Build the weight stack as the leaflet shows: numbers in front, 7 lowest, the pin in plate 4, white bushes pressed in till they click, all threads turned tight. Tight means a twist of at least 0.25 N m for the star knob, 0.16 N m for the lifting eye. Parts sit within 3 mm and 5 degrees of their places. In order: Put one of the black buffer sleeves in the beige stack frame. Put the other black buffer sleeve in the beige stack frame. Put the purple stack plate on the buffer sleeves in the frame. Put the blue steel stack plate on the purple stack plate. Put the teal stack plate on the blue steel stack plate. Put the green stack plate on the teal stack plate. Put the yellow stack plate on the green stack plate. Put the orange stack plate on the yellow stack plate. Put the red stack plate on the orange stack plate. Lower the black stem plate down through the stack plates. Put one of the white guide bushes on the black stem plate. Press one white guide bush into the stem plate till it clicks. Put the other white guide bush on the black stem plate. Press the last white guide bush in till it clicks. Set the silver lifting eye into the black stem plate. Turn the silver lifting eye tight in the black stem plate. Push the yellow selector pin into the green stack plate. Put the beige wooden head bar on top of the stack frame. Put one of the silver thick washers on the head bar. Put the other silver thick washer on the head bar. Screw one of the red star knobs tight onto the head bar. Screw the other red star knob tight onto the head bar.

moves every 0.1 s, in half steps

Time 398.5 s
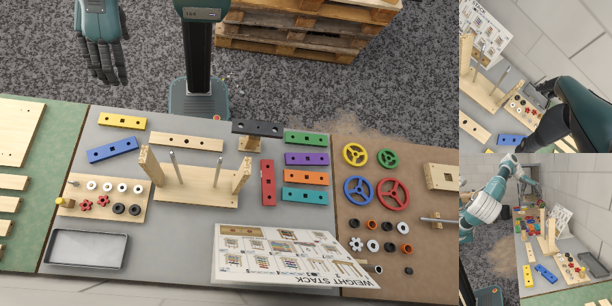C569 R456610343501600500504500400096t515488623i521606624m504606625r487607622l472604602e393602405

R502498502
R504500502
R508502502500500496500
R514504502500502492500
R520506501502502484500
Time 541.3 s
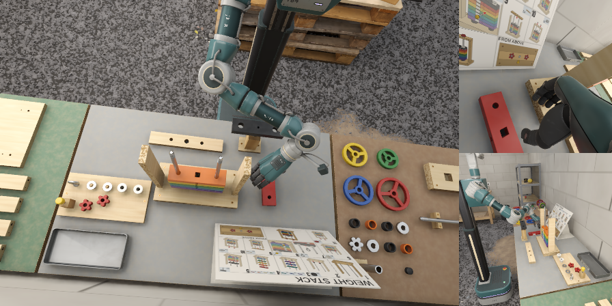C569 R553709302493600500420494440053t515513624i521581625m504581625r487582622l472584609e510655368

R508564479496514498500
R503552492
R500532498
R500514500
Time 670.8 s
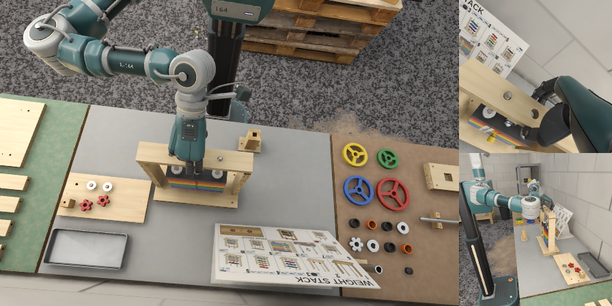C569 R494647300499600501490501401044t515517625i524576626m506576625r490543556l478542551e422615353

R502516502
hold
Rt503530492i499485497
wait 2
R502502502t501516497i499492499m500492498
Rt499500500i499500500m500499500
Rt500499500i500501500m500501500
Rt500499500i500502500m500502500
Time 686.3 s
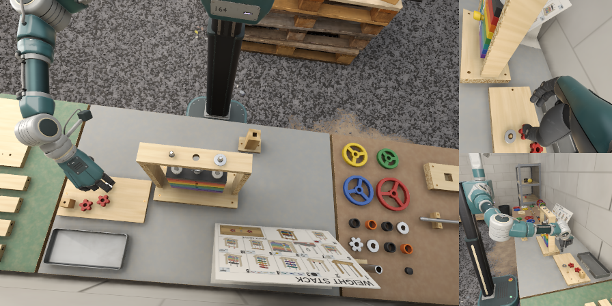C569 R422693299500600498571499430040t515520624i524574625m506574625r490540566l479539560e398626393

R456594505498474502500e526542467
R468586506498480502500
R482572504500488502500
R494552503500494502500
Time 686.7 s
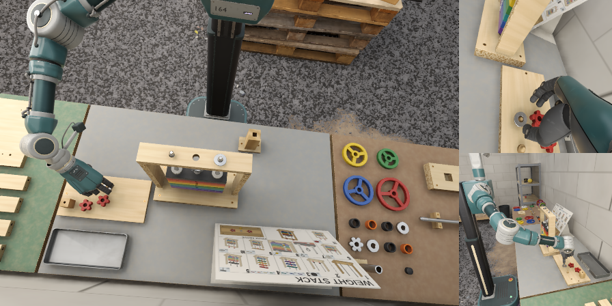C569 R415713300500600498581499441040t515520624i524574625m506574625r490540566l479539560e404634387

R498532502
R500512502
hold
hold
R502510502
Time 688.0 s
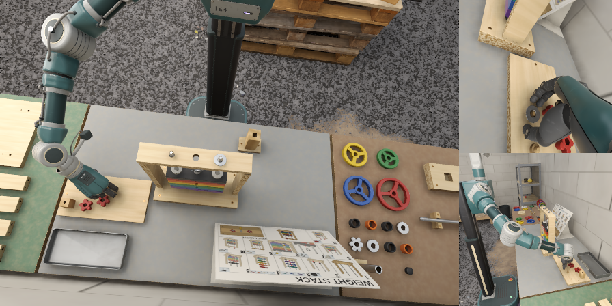C569 R414724300499600499581500442040t515520624i524574625m506574625r490540566l479539560e409641383

Rt500502500i500498500m500497500
Rt500508500i500492500m500492500
Rt500511500i500489500m500489500
Rt500501500i500499500m500499500
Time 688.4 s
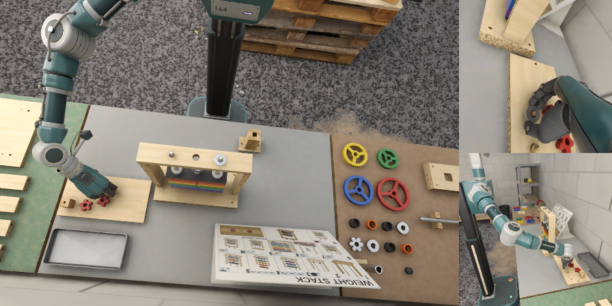C569 R414724300499600499581500442027t515526624i524568625m506568625r490540566l479539560e409641383

Rt500505499i499499500m500498499r500500499l500500498
Rt501510498i499498499m500497498r500500497
Rt501512497i499494499m500494498l501500497
Rt501511497i500494498m500493498r500500497
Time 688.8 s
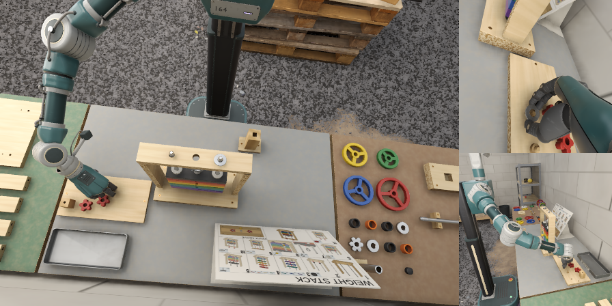C569 R414724300499600499581500442024t516528624i523568625m507567625r490540563l479539557e409641383

Rt500511497i500493498r500500497l501501497
Rr500500497
Rr500500497l500500498
R502494502t501512497m499494498r500500497l500500498
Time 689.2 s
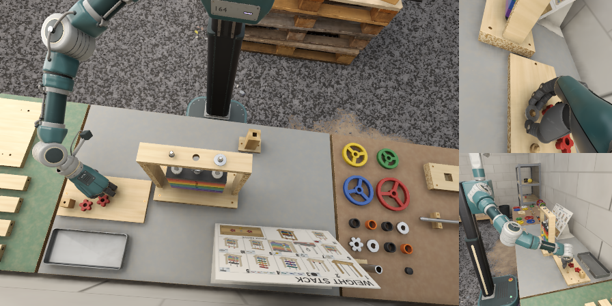C569 R414724300499600499581500442024t515528624i524567625m507566625r490540560l479540555e409641383

R504478502l500500498
R508456499r500501498l500501498
R520430496500502500500
R533412490e475456511
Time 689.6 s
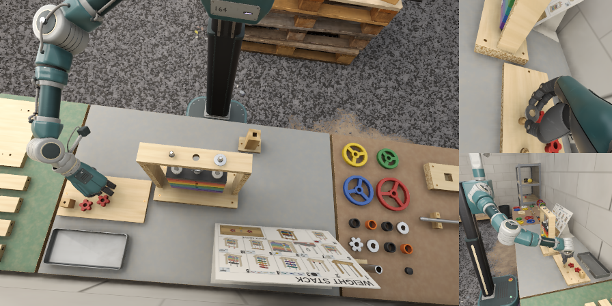C569 R416716299499600499581500442023t515528624i524567625m506566625r490541558l479540552e406637385

R541402487500504500500r499501499l500501499
R547396485
R549396486500504500500
R547396487500504500500t502512497i498493499r500501499
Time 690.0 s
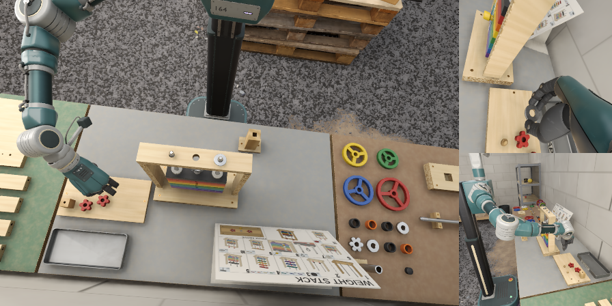C569 R425695296499600499580501439023t515528624i524567625m506566625r490542557l478541551e401628387

R547396487500504500500
R547396485500504498500e495464489
R549396484500504498500
R549396486502504500500
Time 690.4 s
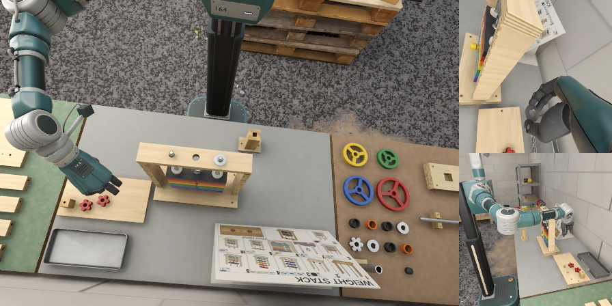C569 R436670292499600499577500436023t516528624i523567625m506566625r490542556l478541551e400620385

R549396486502504500500
R551398488500504500500
R558404495500506500500
R569410504500510500500
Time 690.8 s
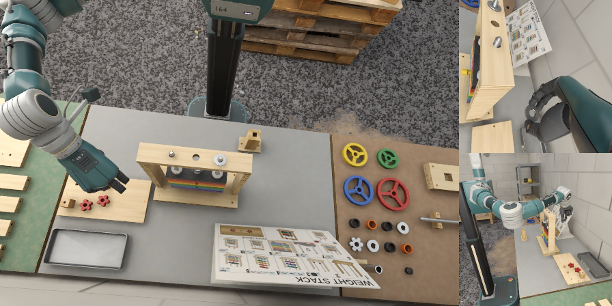C569 R447650289499600500574500433023t516528624i523567625m506566625r490542556l478541551e401615380

R580422517500514500500
R590438530500518500500e504474485
R595454542500520500500e503476490
R598466547500520500500t500512497r500501499
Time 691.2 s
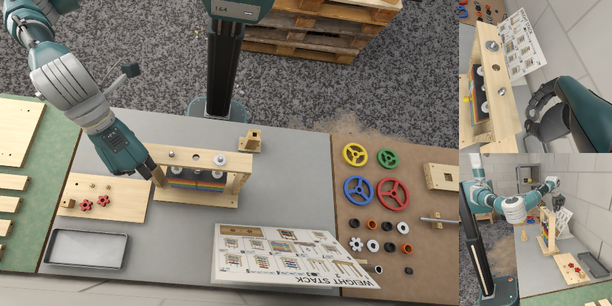C569 R466638296499600499565500424023t516528624i523567625m506566625r490542556l478541551e402610376

R590478544502520500500
R577488538502518498500
R549506525
R526520513500504500500
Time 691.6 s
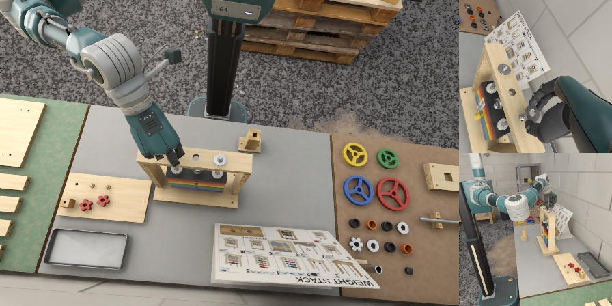C569 R479636302499600500557500418023t515528624i523567625m506566625r490543556l478541551e405609372

R509518507
hold
hold
hold
R500506502
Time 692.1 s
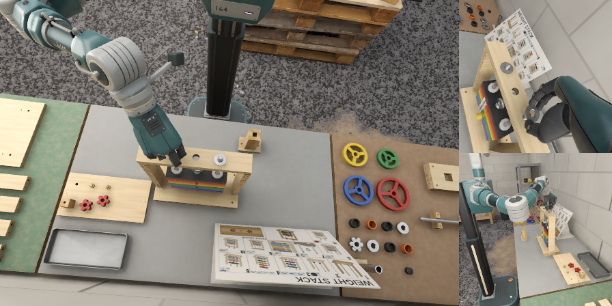C569 R480639302499600500556500417023t515528624i523567625m506566625r490543556l478541551e405609372

R498514502
R498520502
R500520502
R502518502500502500500
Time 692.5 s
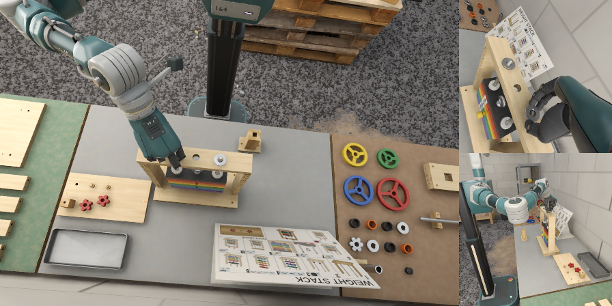C569 R479642302499600500556500417023t515528624i523567625m506566625r490543556l478541551e404611373

R504516502
hold
R502502504
hold
hold
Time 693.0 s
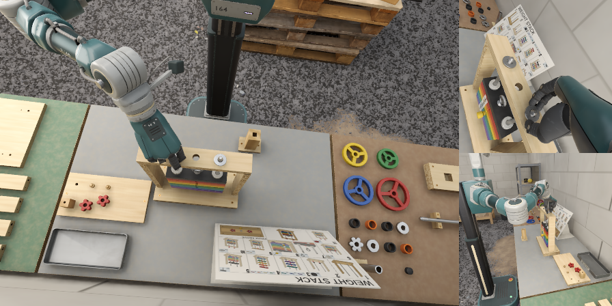C569 R479644302499600500556500417023t515528624i523567625m506566625r490543556l478541551e404612374

Rt500506499i500496499m500498500
Rt501500500i500499500m500499500
Rt500499500i500501500m500501500
Rt500498500i500502500m500501500
Rt500498500i500503500m500502500
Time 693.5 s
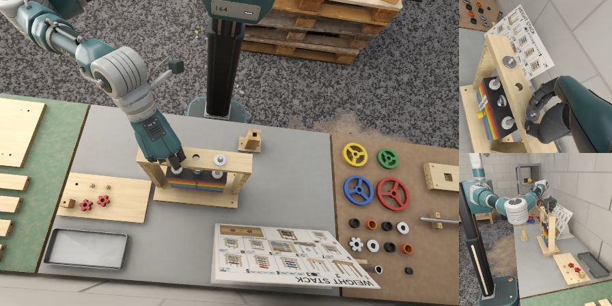C569 R479644302499600500556500417026t515526624i523568625m506567625r490543556l478541551e404612374

R502502502t500497500i500503500m500503500
Rt500494500i500506500m500506499r500498504l500500502
Rt500493500i500506500m501506499l500499503
Rt500493500i500506500m501503500r500498507l501498506
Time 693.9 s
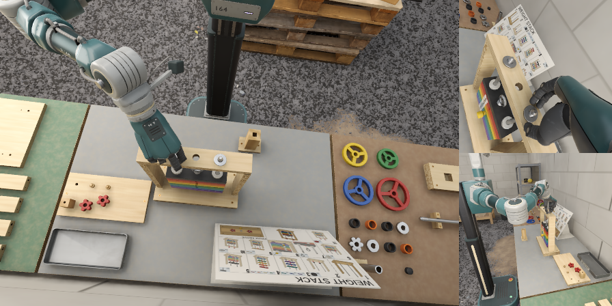C569 R479644302499600500556500417033t515523624i523571625m506572625r490542558l478541552e404612374

Rt501495501
R502490502t501498501r500500504l500500503
R502472502t501505500i500499500r500500503l500500503
R486462500t500505500i500499500l500500502
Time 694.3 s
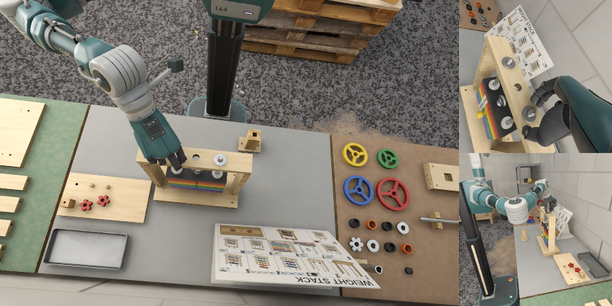C569 R479643302499600500556501417042t515518625i523576625m507574625r490541564l479540557e404611373

R455470495t500501500i501500500m500502500
R426486490t499496500i500503500m500503500r500500501
R408502486500504500500t500495500i500503500m500504500e473494549
R403520483500510500500t500496500m500502500e477496547
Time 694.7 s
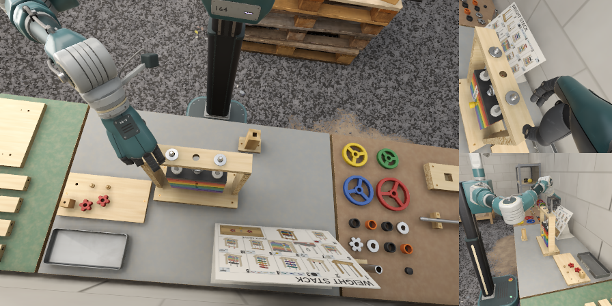C569 R465639300499600500555501416043t515518624i523577625m507576625r490540566l479539559e400609380

R407538480500516500500
R415552477500522500500
R421562477498528502500
R427568478500532502500
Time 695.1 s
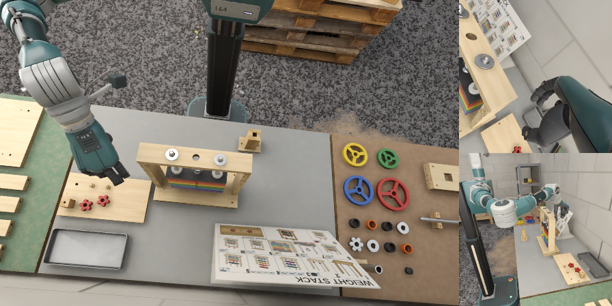C569 R447647296499600500544501410046t515516624i523577625m507577625r490540566l479539559e397611388

R427568478500534500500
R427570478498534500500
R429572480498534502500
R433576481500534502500
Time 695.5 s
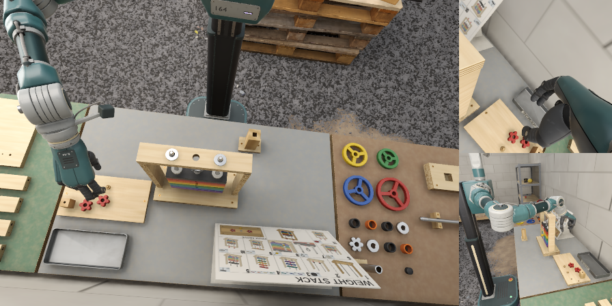C569 R429664291499600501518501402046t515516624i523577625m507577625r490540566l479539559e397615391

R435578481500534502500
R438582483500532502500e507518489
R442584484498532502500
R446584486498534502500
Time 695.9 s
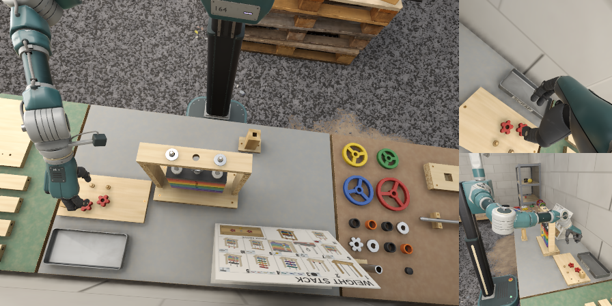C569 R417680287498600502497502400046t515516624i523577625m507577625r490540566l479539559e398619389

R449588490500534500500
R451588489500532500500
R451590489498532502500
R459586491498528502500
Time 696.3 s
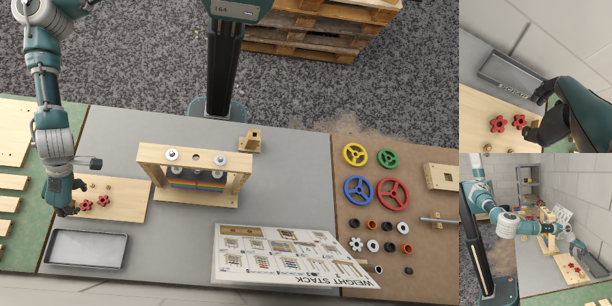C569 R405698285499600502473502404046t515516624i523577625m507577625r490540566l479539559e402627385

R473578495500520502500
R486564498500512502500
R496548500
R500528500
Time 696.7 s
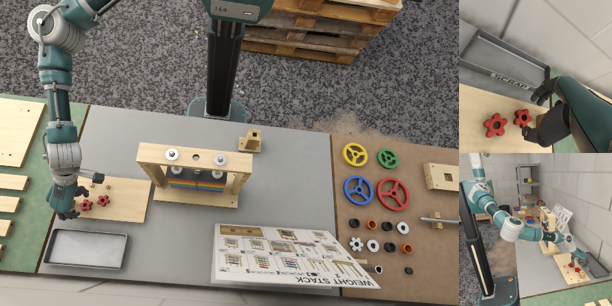C569 R399715283498600502460501408046t515516624i523577625m507577625r490540566l479539559e407634381

R502512502
hold
hold
R506510501e505502491
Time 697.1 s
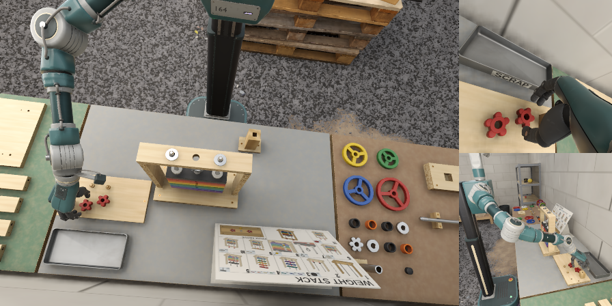C569 R399717283498600502461501408046t515516624i523577625m507577625r490540566l479539559e407635381

R506524501498502502500e511508489
R506530501
R504526504
R502514504
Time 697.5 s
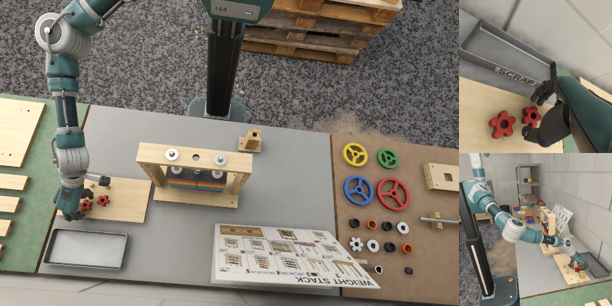C569 R400723283497600502460500408046t515516624i523577625m507577625r490540566l479539559e409637379

hold
hold
Rt500504500i500498500m500498500
Rt500509500i500492500m500492500
Rt500513500i500489500m500488500
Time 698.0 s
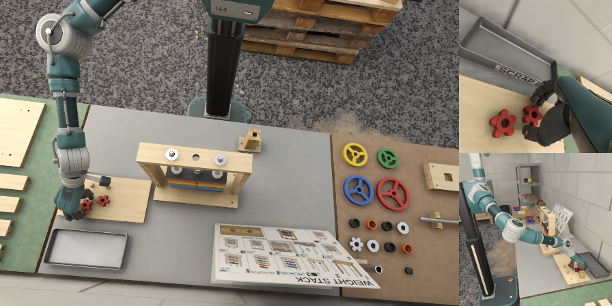C569 R399723283497600502460500408043t515518624i523576625m507576625r490540566l479539559e409637379

Rt500512500i500489500m500488500
Rt500503499i500501500m500499499
Rt501510496i500500499m499497497r500500498l500500498
R502500502t501518494i499497498m499493496r500500497
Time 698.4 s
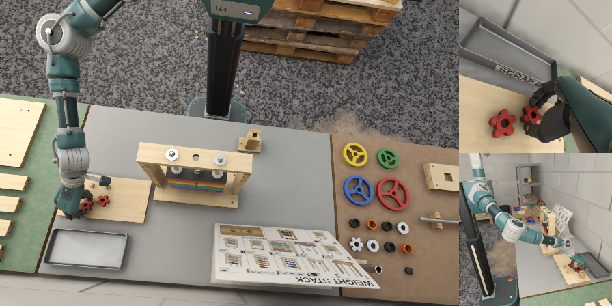C569 R399723283497600502460500408029t516525624i524568625m506571625r490540566l479539559e409637379

Rt501518494i499493498m499490496l501500497
Rt500515496m500487496r500500497
Rr500500497l501501498
Rl500501498
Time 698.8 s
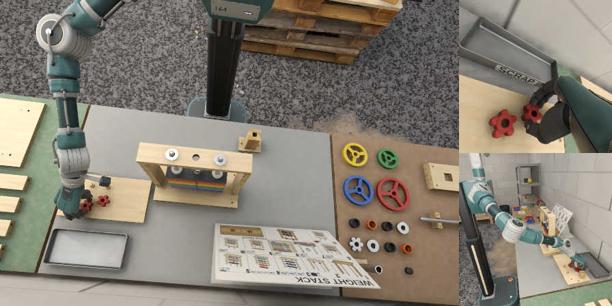C569 R399723283497600502460500408025t516528623i523566624m506571625r490540562l479540556e409637379

Rt500515496r500500497l500500498
Rl500500498
R502494502
R504478502r500501498l500501498
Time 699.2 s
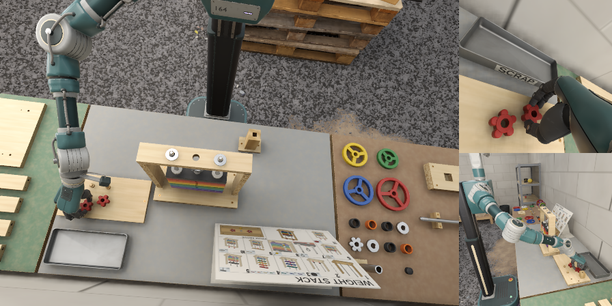C569 R399723283497600502460500408026t516528624i523565624m506571625r490540559l479540553e409637379

R510456501500496500500
R525438503500488500500
R543426503500478500500t499516495r499501498l500501499
R561422503500470500500
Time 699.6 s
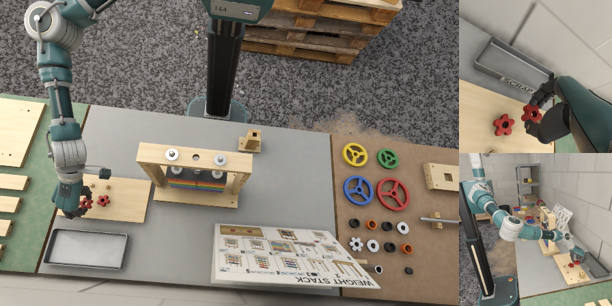C569 R405710283496600501470500405025t515528623i523565624m506571625r490542557l478542551e405632382

R573422502500464500500t500518495i499495499m500486496
R577422503500460498500t501521494i499494499m500485495r500502499
R577422503500460498500t501524492i499492498m500484494
R577422503498460500500e490468499
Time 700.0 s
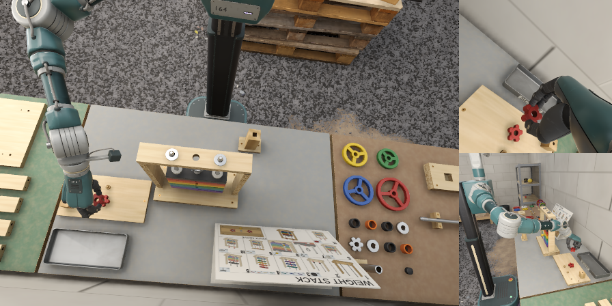C569 R421694283497600500498500400025t515528624i523565624m506571625r490543556l478542551e402626385

R579422501498460500500t501525492i499491498m500482494
R577424503500462500500
R577424503500462498500
R577422503500460498500
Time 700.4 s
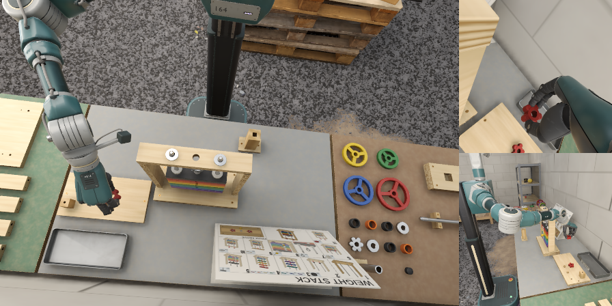C569 R437678283498600498527499404024t515528624i523564625m507571625r490543556l478542551e401620383

R577422503500460500500
R577422501498460500500t501522493i499494498m499484494
R579424501498460500500t501519494i499495498m499485495
R577424503500462500500t501517495i499496499m499486495
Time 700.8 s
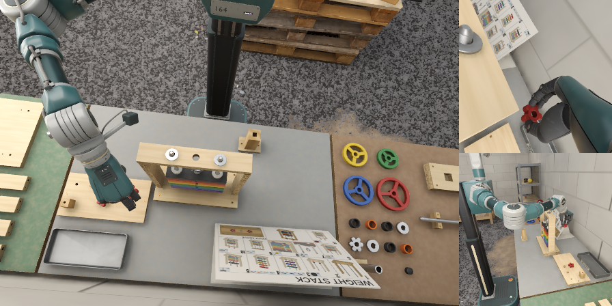C569 R451664283498600496551498414025t515528624i523564625m506571625r490543556l478542551e403617378

R577424503500462500500e518480464
R575426506498462500500t501519495i499495499m500485495e522478459
R575432508498462500500t500517495m500486495e524478459
R576442514500462500500
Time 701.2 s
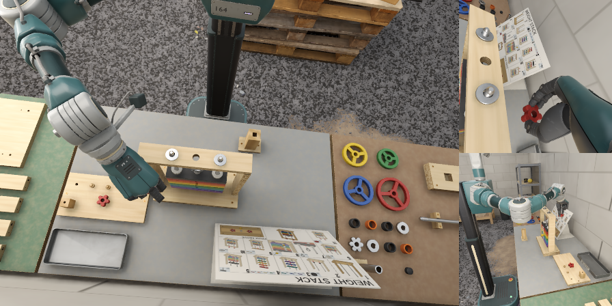C569 R469647284499600495575497434025t515527624i523564625m506571625r490543556l478542551e407612369

R576448518500460500500
R575456524498460500500
R576462528498462500500
R576468532498462500500
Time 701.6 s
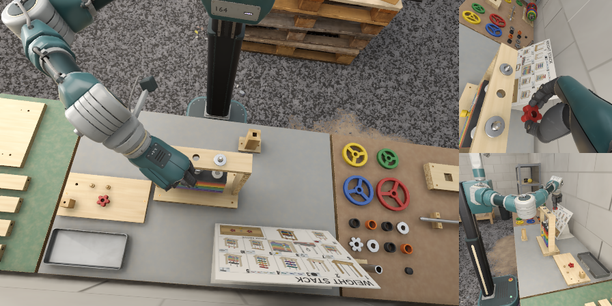C569 R485638288501600494591497458025t515527624i523564625m506571625r490543556l478542551e413610361

R578474533500462500500
R578480535500460500500
R577482538498460500500
R573486538498464500500e537494468
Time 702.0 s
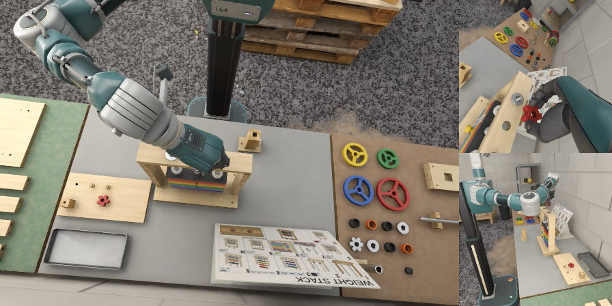C569 R499634294502600494598497483025t515527624i523564625m506571625r490543556l478542551e421610354

R566492535498468500500e533494472
R545508523500478500500
R523522511500488500500
R509518505
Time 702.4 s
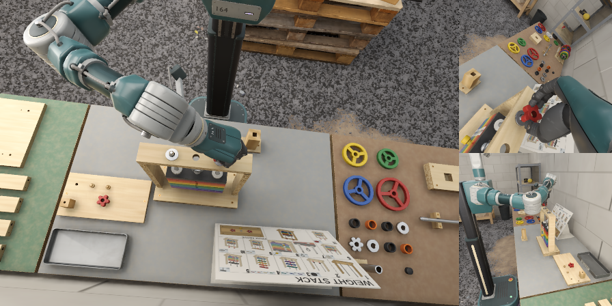C569 R509636299503600493600497500025t515527624i523564625m506571625r490543556l478542551e426610350

hold
R502500502
R502500502
hold
hold
hold
R502500502
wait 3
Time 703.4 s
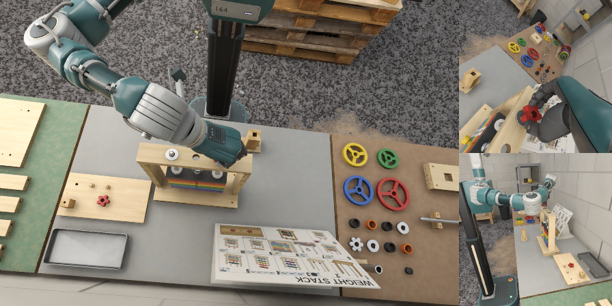C569 R509637299503600493600497500025t515527624i523564625m506571625r490543556l478542551e426611350

R502504502506500503500
R502510500513498507500
R502514498511498505500
R502516500
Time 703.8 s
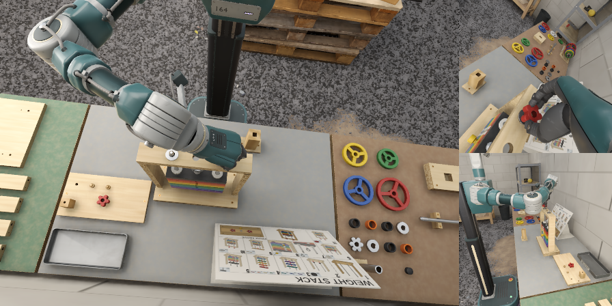C569 R509639299500600500600500501025t515527624i523564625m506571625r490543556l478542551e428611348

R502514504
R502512504500508500500
R502508502500542502500
R500506500500580502500t502520494i499494498m500485495
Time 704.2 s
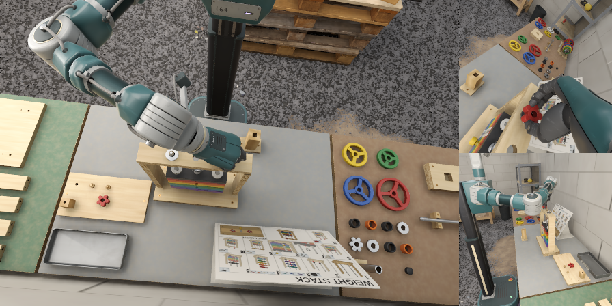C569 R509641299500600500599500489025t514527624i523564625m506570625r490543556l478542551e426612350

R500506502500598500500t502523493i499493498m500484494
R500506502500598500500t503526491i499492497m500482493
R500506502500580500500t503525491e494500505
R500506502500544500500
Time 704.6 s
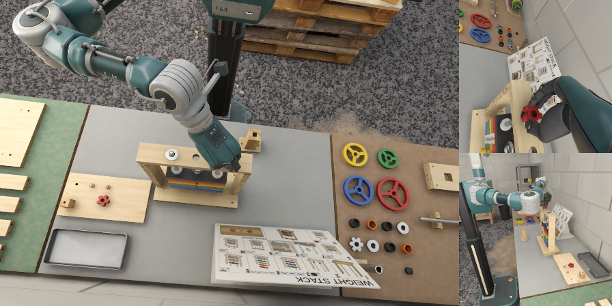C569 R509641299500600500572500430024t514528624i524564624m507571625r490543556l478542551e421609353

hold
R500504502
hold
R502502502t501514497i499495499m500489497
R506498499500502502500t500501500i500499500m500499500
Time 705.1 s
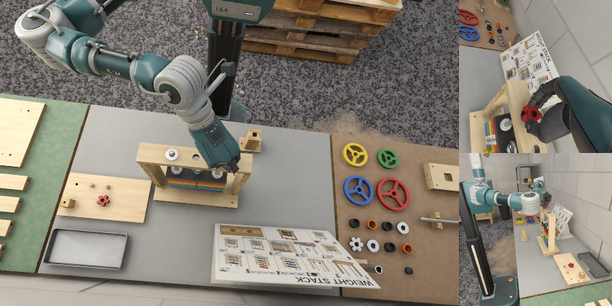C569 R509641299500600500567500426024t515528624i524564624m507571625r490543556l478542551e421609353

R508496499498502502500t500499500i500501500m500501500
R510498497t500500499i500502500m500502500
R509498495t500500499i500503500m500502500
R509498495t501500499i500504500m500503500
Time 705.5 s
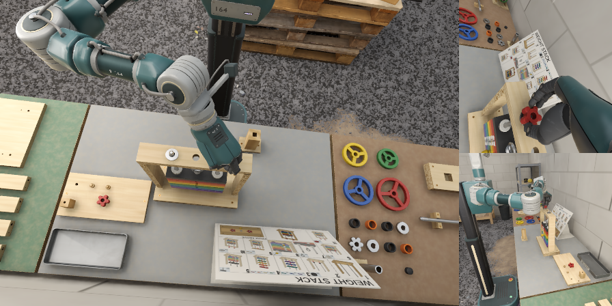C569 R510640298499600499567500426030t514523624i524565624m507572625r490543556l478542551e423609352

R514498498t501495500i500508501m500506500r500499502l500499501
R527498507t501495500i500508501m500504500r500498506l501498505
R539498508i500507501m500501500r500498504l500499503
R544498499t503500500r500497504l501499505
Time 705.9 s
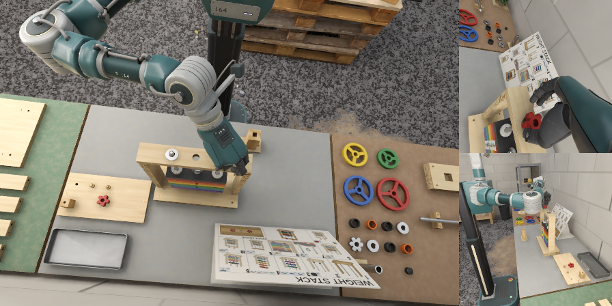C569 R514640298499600499567500426047t512514624i524574625m507577625r490541560l478540555e426609350

R536498484t504503500r500498504l500499504
R525498469t503505500
R508500463t501506500
R492500465t499507500r500500502l501500501
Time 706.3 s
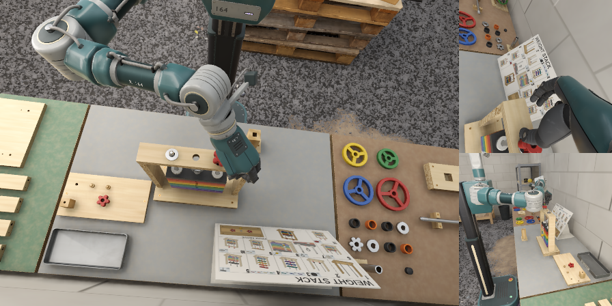C569 R519640293499600499567500426048t519513625i524576626m507576625r490539564l478539558e431609346

R477500472t497507500
R466500484t495505499r500501501
R460500500t493501499r500501501
R462500516t493497500
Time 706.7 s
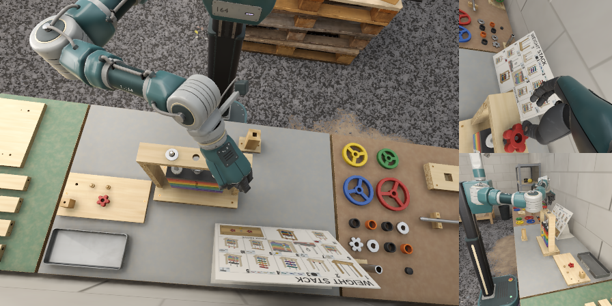C569 R514640288499600499567500425036t518525623i524576626m507576625r490540566l479539559e429609348

R473502531t494493501
R489502542t496490501
R505502546t500487502
R523502542t504488502
